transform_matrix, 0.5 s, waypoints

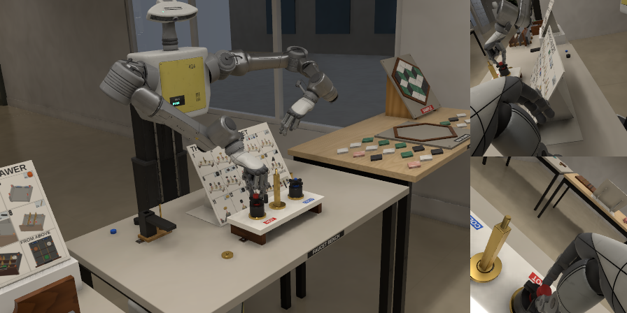R 665 -139 141, 0 0 -100, 98 21 0, 6, tips 16 35 134, 18 65 136, 7 49 68, -11 47 60. L 405 305 220, -41 -12 -91, -28 96 0, 54, tips 13 -16 134, 25 -86 135, 7 -86 135, -11 -44 71. Base. Camera 1692 -1122 717, -72 63 -30, 67 74 -6
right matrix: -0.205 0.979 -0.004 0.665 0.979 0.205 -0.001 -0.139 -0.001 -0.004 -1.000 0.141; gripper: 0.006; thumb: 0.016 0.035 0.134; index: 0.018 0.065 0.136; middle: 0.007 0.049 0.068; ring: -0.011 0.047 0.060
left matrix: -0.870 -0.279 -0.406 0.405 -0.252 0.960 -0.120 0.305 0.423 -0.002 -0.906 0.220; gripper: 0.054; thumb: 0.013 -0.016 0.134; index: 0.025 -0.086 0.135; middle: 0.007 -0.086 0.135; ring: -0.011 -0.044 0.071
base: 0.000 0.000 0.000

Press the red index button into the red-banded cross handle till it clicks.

right matrix: -0.205 0.979 -0.009 0.665 0.979 0.205 -0.001 -0.138 0.000 -0.009 -1.000 0.143; gripper: 0.009; thumb: 0.016 0.032 0.134; index: 0.017 0.067 0.135
left matrix: -0.870 -0.279 -0.406 0.405 -0.252 0.960 -0.120 0.305 0.423 -0.002 -0.906 0.221; thumb: 0.013 -0.015 0.134; ring: -0.011 -0.044 0.072
base: 0.001 0.000 0.000
